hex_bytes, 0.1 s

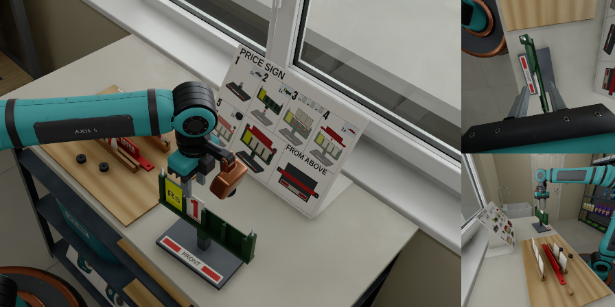R -28 875 722, 1 100 0, 61 -1 79, 36. Camera 1954, 4 73 68, 100 -6 0

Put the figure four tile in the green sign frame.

8C787B7D175E786813ACD
